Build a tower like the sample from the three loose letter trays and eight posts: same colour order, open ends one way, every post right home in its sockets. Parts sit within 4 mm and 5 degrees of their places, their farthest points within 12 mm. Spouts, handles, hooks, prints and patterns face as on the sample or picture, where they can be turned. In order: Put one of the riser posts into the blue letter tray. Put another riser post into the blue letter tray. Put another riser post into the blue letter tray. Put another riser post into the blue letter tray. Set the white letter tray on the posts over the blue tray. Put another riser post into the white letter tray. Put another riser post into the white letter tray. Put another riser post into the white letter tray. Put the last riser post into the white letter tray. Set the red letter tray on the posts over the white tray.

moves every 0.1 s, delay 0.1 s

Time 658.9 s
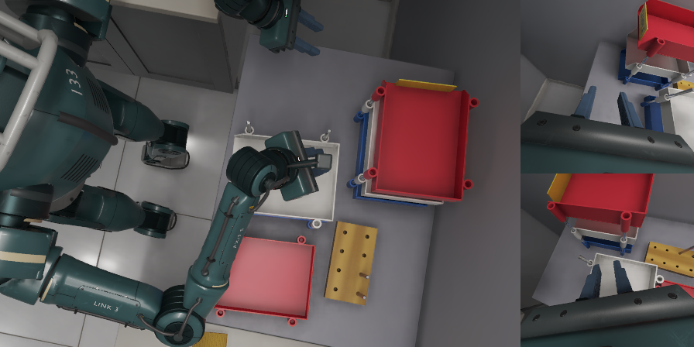C583 R537723281560578520532500405024e472714212 L533726342572569490486500401040e463701416

R524515455500508499500
R523515455500508499500
R522516455500507498500
R522516455501507498500e489509486
R523516454501508499500
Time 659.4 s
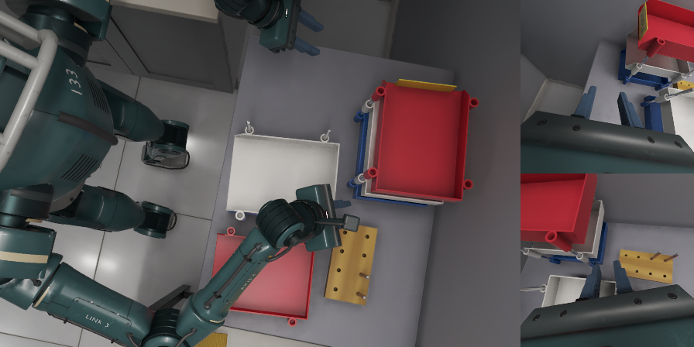C583 R550731257564576511518500402024e467717201 L533726342572569490486500401040e463701416

R523516455500508499500
R523516455500508498500
R522518456500508498500
R519525463500508498500
R517533472500508498500
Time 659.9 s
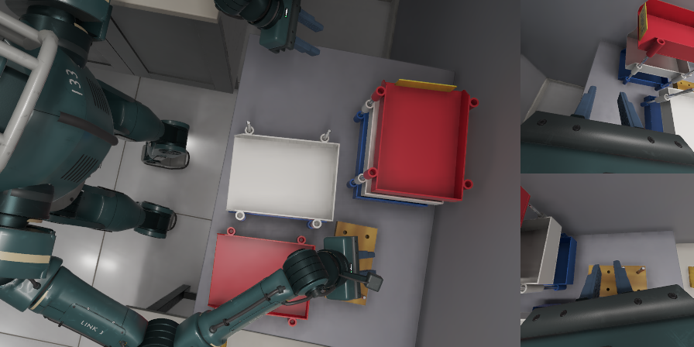C583 R562739235567575503505501400024e463720197 L533726342572569490486500401040e463701416

R512537484500507499500
R507536494500505499500
R503529500500503499500
R502522500
R501511501
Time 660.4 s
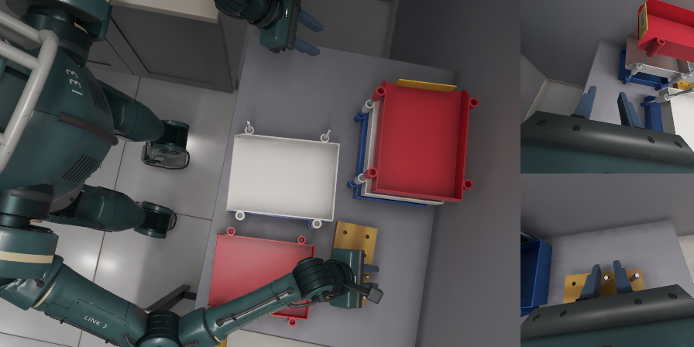C583 R568758227568573496494501400024e462726199 L533726342572569490486500401040e463701416

R501504501
hold
R500499500
R500499500500500500476
hold
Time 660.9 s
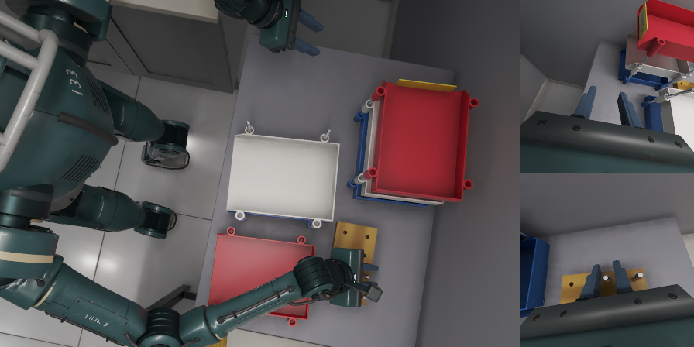C583 R568760227568573496494501400023e462727200 L533726342572569490486500401040e463701416

R500500500
hold
hold
hold
R500497500
R500483500
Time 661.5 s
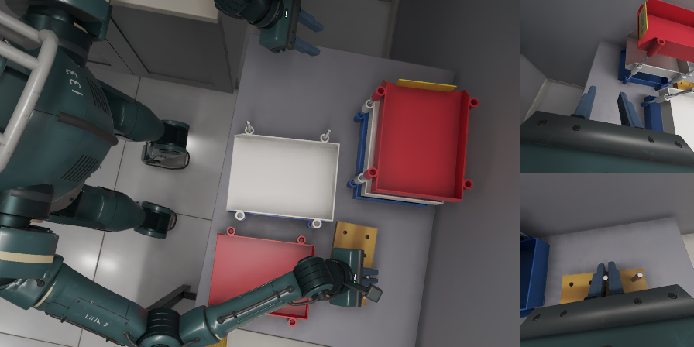C583 R568760227568573496494501400007e462727200 L533726342572569490486500401040e463701416

R498467501
R488463506500498500500
R477467512500495500500
R467476516500495500500
R460483520500495501500
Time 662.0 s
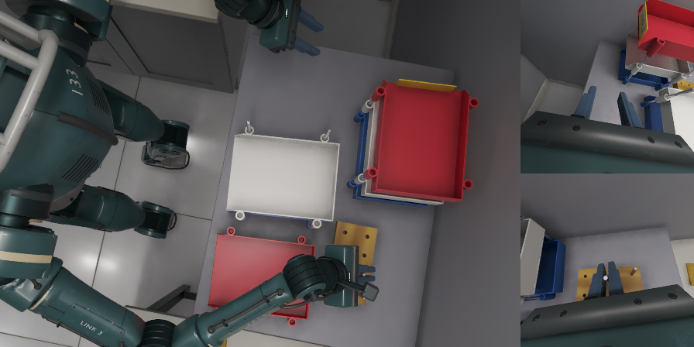C583 R561744230569573499498501400007e461723196 L533726342572569490486500401040e463701416

R457487521500495501500
R457487521500495501500
R456488522501495501500
R456488522501495500500e489504492
R457487522500495500500
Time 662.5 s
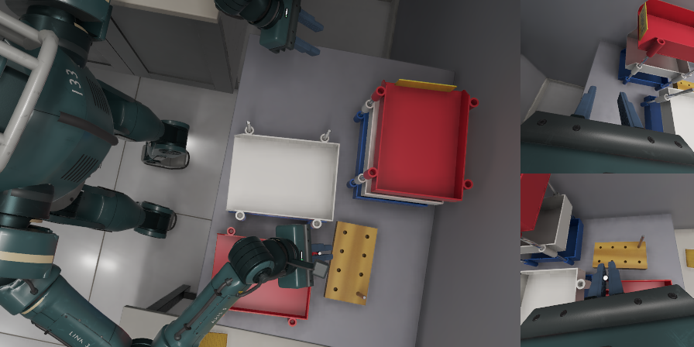C583 R538737242568573506507501400007e453723187 L533726342572569490486500401040e463701416

R457487521500495501500
R457487522500495501500
R457487522500495501500
R458487521500496500500
R459487520500496500500
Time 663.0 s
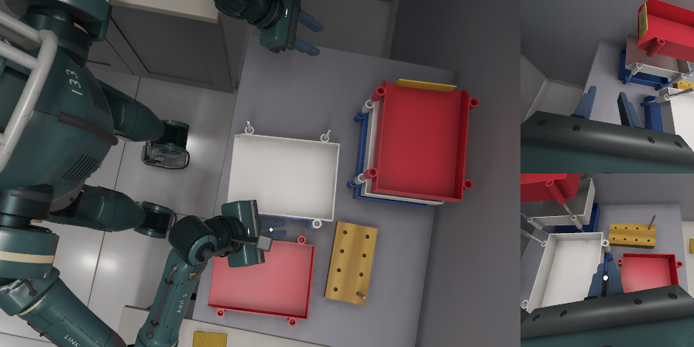C583 R515729252568573511516500401007e451723185 L533726342572569490486500401040e463701416

R467490517500496501500
R478494512e506502506
R488500507
R496504503501499500500
hold
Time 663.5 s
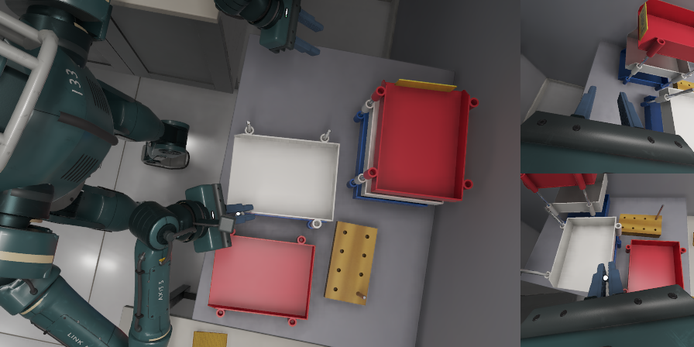C583 R502726259567573514520501402007e453723187 L533726342572569490486500401040e463701416

R500502499500500500500
R500501500
hold
hold
hold
R500503501
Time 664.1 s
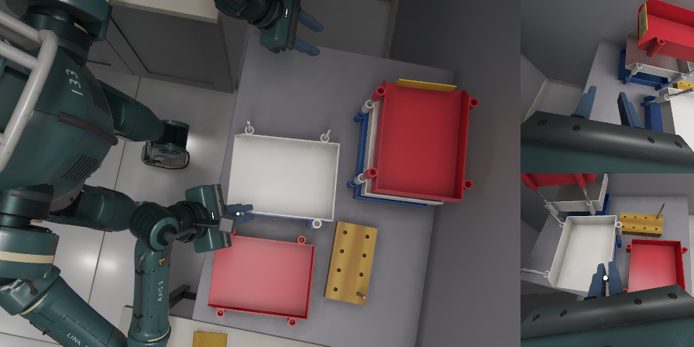C583 R502727259567573515521501402007e452723186 L533726342572569490486500401040e463701416

R500508501
R500510500
R500510500
R500511500
R500514500500500501500
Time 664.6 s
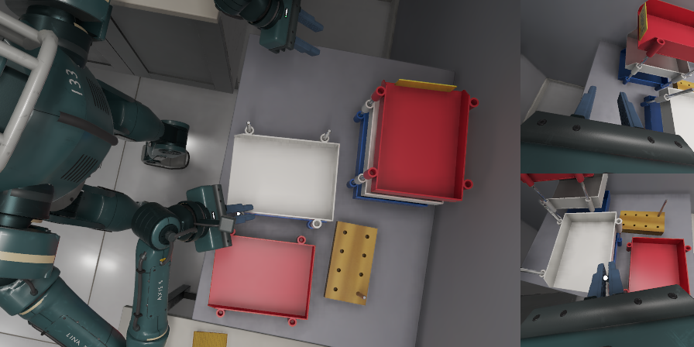C583 R502730259567573515521501402007e450725186 L533726342572569490486500401040e463701416

R500517500
R500517500500500502500
R500512500
hold
hold
R500506500
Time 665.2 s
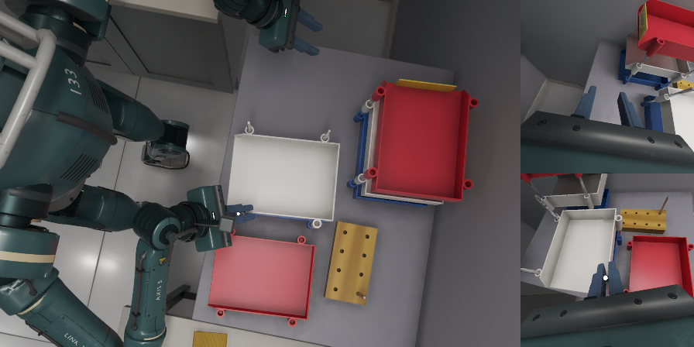C583 R502733259567572515521501402007e449727185 L533726343572569490486500401040e463701416

R500501500500499501517
R500500500
R500499500500500500500
R500499500
R501497500
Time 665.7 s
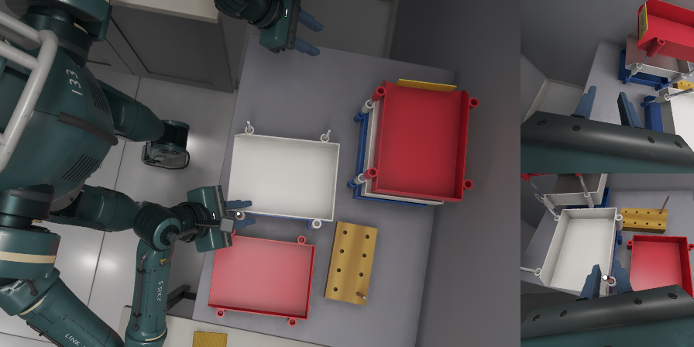C583 R501733259567573515521501402024e449726185 L533726342572569490486500401040e463701416

R501485500
R502473499
R514474491500503500500
R528482481500506499500
R538495474500506499500e497497496
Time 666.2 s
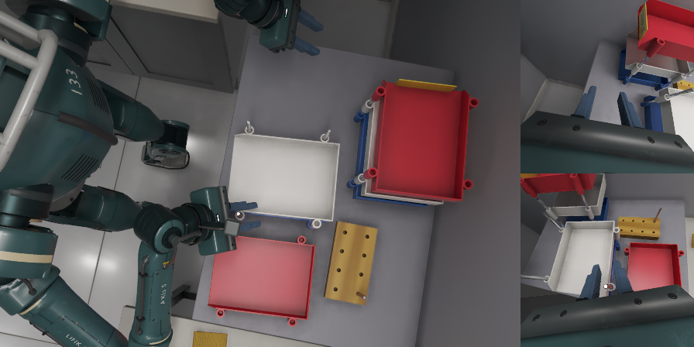C583 R506724256567573513518501402024e453721186 L533726342572569490486500401040e463701416

R542506471500506499500
R543513470500506499500
R543517470500506498500
R542520470500506498500
R542521470500506499500
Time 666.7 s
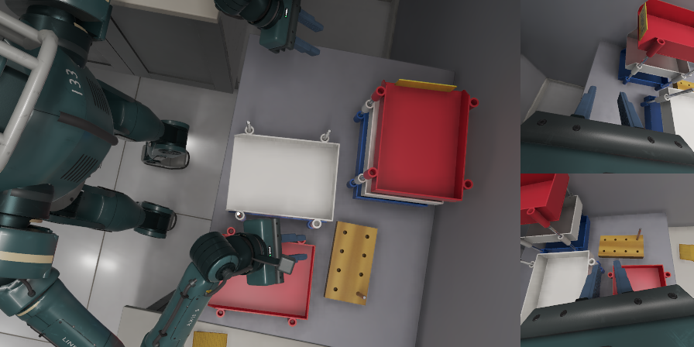C583 R529728241570572506507501400024e450721183 L533726342572569490486500401040e463701416

R541521471500506499500
R541522471500505499500
R541522471499505498500
R541522471499506498500
R540523473500506498500
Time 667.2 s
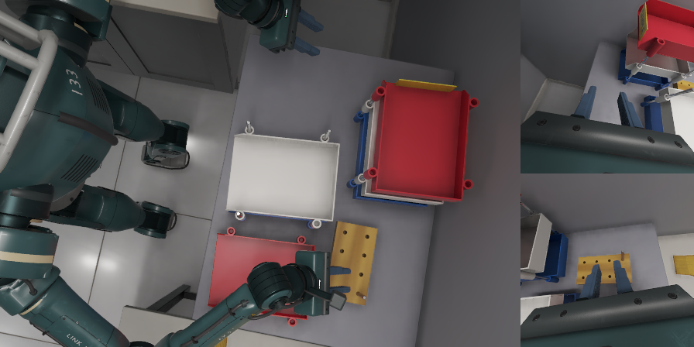C583 R549738227571571499498501400024e452723186 L533726342572569490486500401040e463701416

R538525474500506498500
R527531483500505499500
R514535493499504499500
R506532498
R503523499
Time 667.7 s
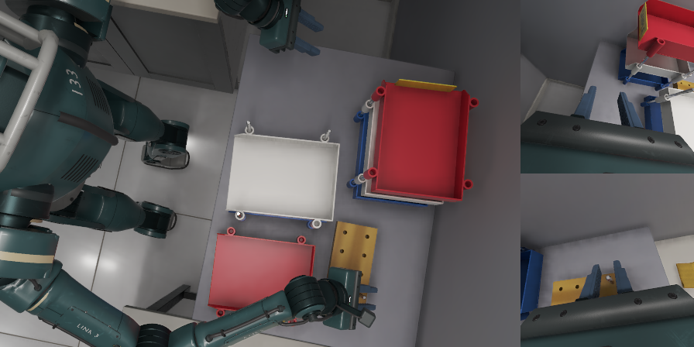C583 R566755216571570491487501401024e457725193 L533726342572569490486500401040e463701416

R501513501
hold
R500500500
hold
R500500500500500500476
R500500500
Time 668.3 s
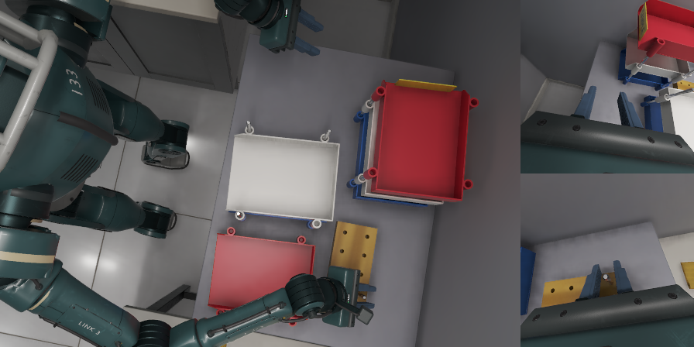C583 R567760216572569491487501401024e457728195 L533726342572569490486500401040e463701416

hold
hold
hold
hold
R500497500
R500483500
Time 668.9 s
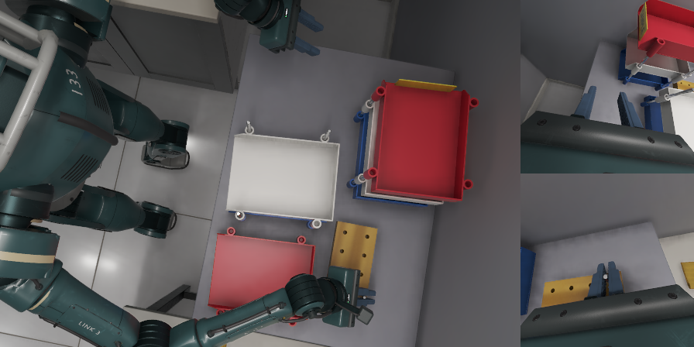C583 R567760216572569491487501401007e457728195 L533726342572569490486500401040e463701416

R499467502
R493460512500497500500e503490496
R485461524500494500500
R478467535500492500500
R474473541500492500500
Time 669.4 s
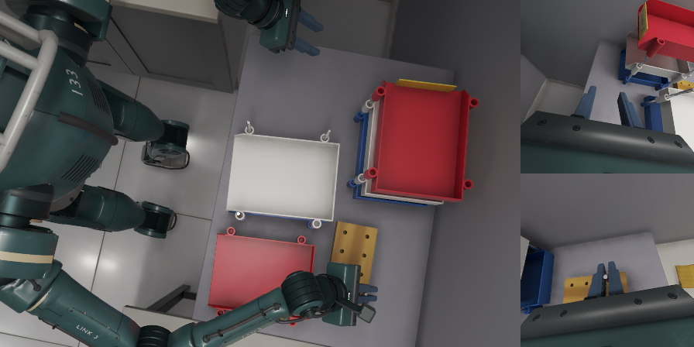C583 R563744222572569494492501400007e458724192 L533726342572569490486500401040e463701416

R473476544501493501500
R472476544501493501500
R472476544500492500500
R473478542500492500500
R478483534500494501500
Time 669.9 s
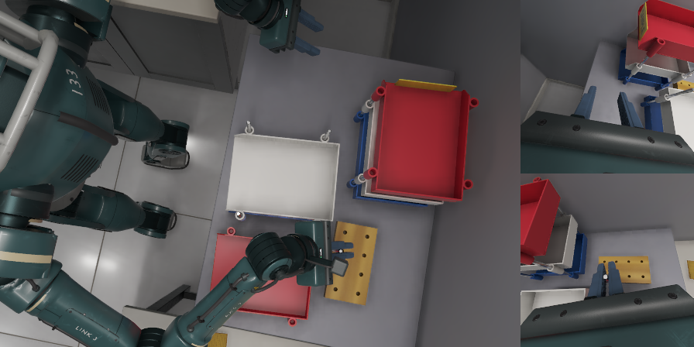C583 R548730244572569505506501400007e459721192 L533726342572569490486500401040e463701416

R485488525500496500500
R493496513
R498503504
R500504500
hold
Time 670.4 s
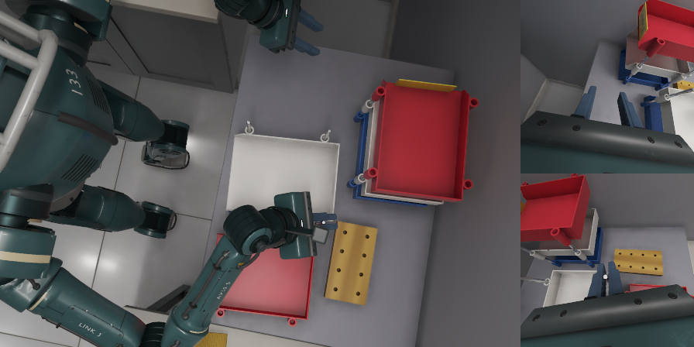C583 R541726255572569509512501401007e461720195 L533726342572569490486500401040e463701416

hold
R500505500
R500509500
R499511500
R499511500500499501500
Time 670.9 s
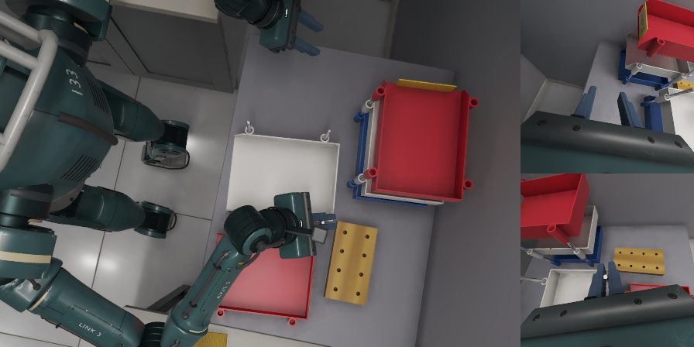C583 R541728255572569509512501401007e461722195 L533726342572569490486500401040e463701416

R500512500
R500515500
R500519500
R500519500500500502500
R500515500
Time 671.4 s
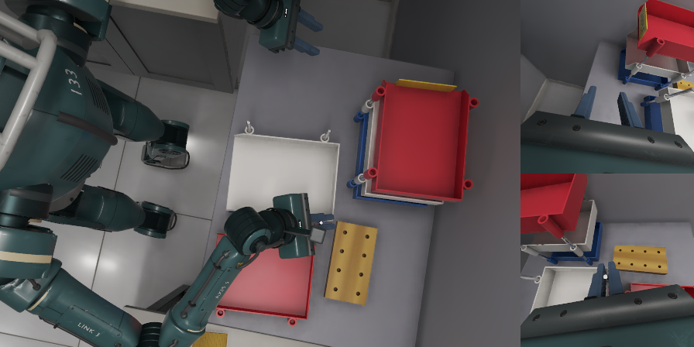C583 R541733255572569510513501401007e459724194 L533726342572569490486500401040e463701416

hold
hold
R500508500
R500502500500501502517
R500500500
R501499500500500500500
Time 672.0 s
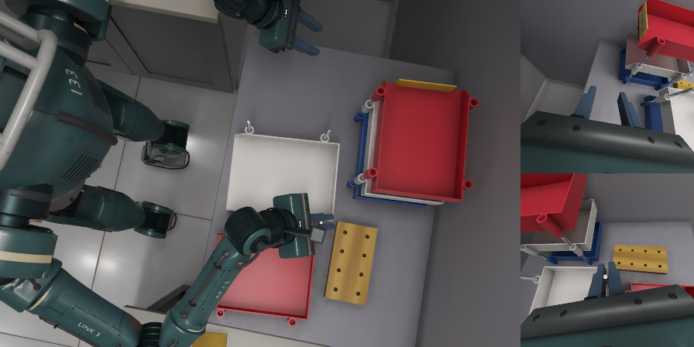C583 R541733255571570510513501401009e459724194 L533726342572569490486500401040e463701416

hold
R500497500
R500485500e504496502
R499471499e507490503
R496463493500502501500
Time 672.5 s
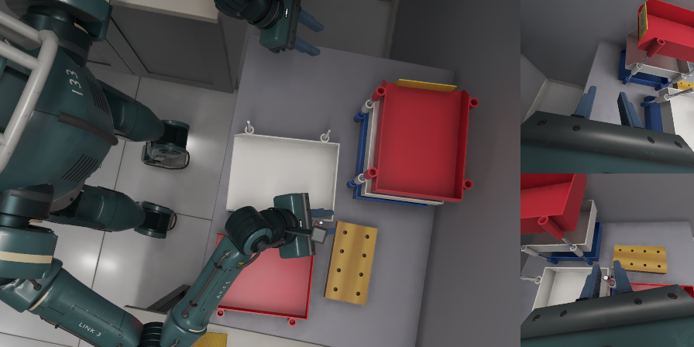C583 R541730255571569510513501401023e460723195 L533726342572569490486500401040e463701416

R491463485500504501500
R483477473500505502500
R477494463500504502500
R476512461500504502500
R477525464500504502500
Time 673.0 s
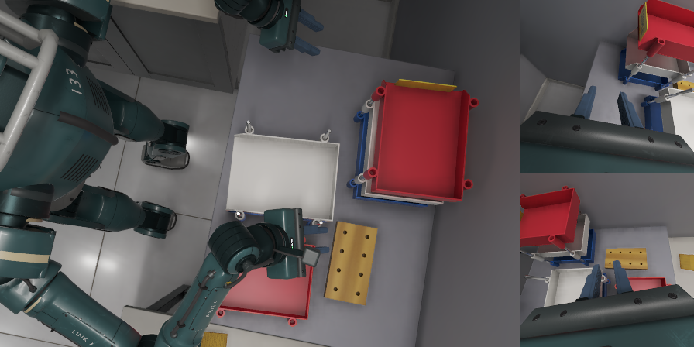C583 R534716244570571505506501400023e458716189 L533726342572569490486500401040e463701416

R479533467500504502500
R480536469500504502500
R481537470500504502500
R482537471500504502500
R482537471500504502500
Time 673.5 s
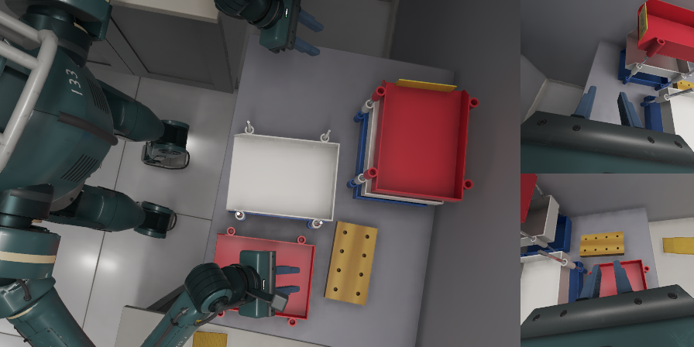C583 R523733226568573500499501400023e438722175 L533726342572569490486500401040e463701416

R481537471500504502500
R481537470500504502500e463500488
R482535472500504502500
R486528478
R490518485499502501500
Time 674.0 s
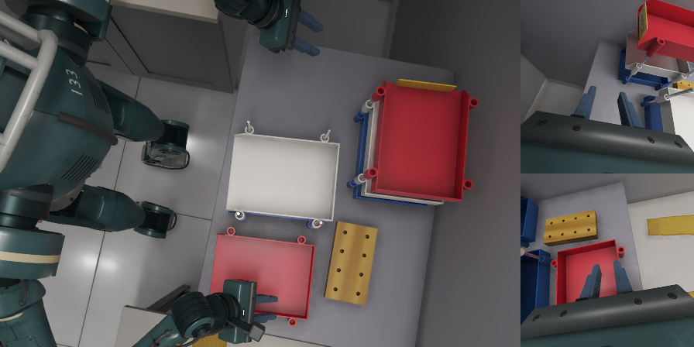C583 R513753210565576495491501400023e418722167 L533726342572569490486500401040e463701416

R495509492
R498504497
hold
hold
hold
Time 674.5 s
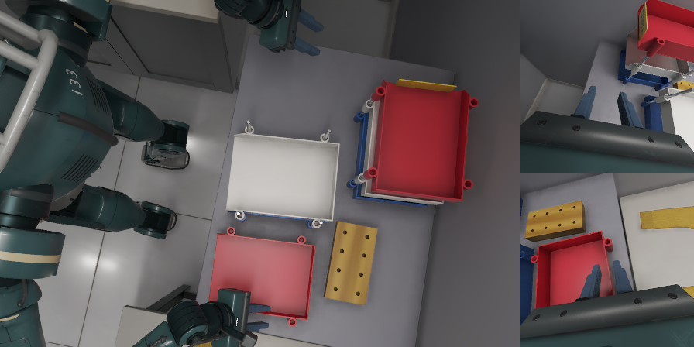C583 R511758206564576494490500401023e414721166 L533726342572569490486500401040e463701416

R501511501
R501522501
R500527501
R500524500
R500515500
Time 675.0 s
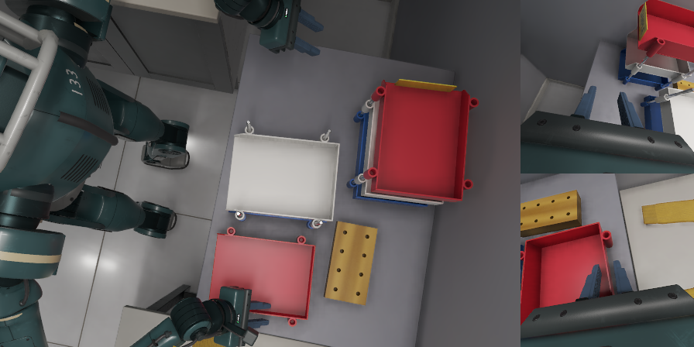C583 R511767206564576494490500401023e413723167 L533726342572569490486500401040e463701416

hold
hold
R500500501500500500477
hold
hold
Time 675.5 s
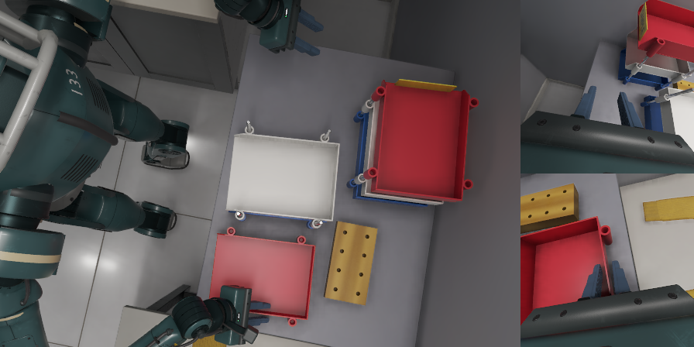C583 R511770206565576494490500401015e413725168 L533726342572569490486500401040e463701416

hold
hold
hold
R500498500
R500488500
R500475500
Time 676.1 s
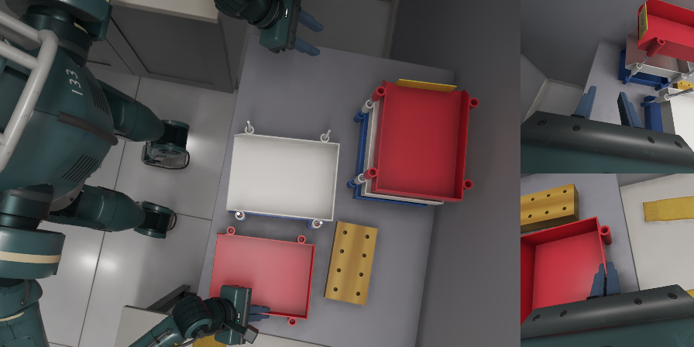C583 R511769206564576493490500401002e413725168 L533726342572569490486500401040e463701416

R500461500
R500451500501500500500
R501447499
R501446500
R500446500
